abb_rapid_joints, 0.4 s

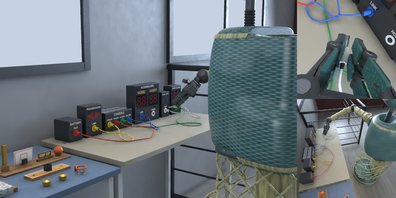R joints 93 70 75 101 123 40 -48, 786 -339 134, 36 64 -68, 87 -50 -1, 14. Torso joints 624. Base. Camera -850 1317 515, 74 -65 -15, -66 -75 0
MoveAbsJ [93.2,69.9,74.8,101.2,122.9,39.6,-47.9], vmax, fine, tool0;
g_MoveTo 13.5;
Set_torso [623.8];
Set_base [0.0,0.0,0.0];

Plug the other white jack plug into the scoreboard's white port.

MoveAbsJ [99.8,68.0,66.2,105.0,99.0,28.5,-12.1], vmax, fine, tool0;
g_MoveTo 0.1;
Set_torso [619.5];
